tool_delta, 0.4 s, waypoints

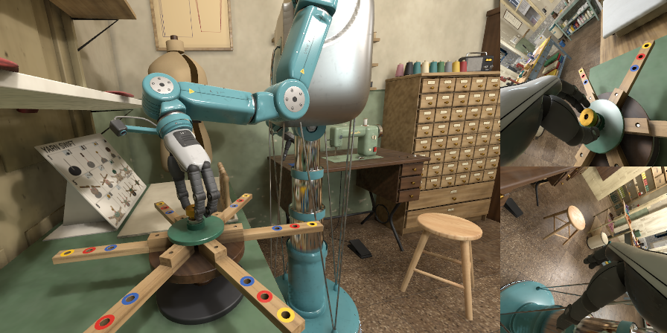R 215 250 1152, -3 96 -28, 100 4 3, 96, tips 15 -12 123, 21 106 124, 4 106 125. L -108 163 386, 0 100 0, -71 0 70, 39, tips 15 -20 124, 24 -74 125, 7 -74 125. Base. Camera 329, -1 24 97, 100 5 0

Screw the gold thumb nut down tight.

R500500500t500500500 L500500500500500511487t500494500i500508500m500508500
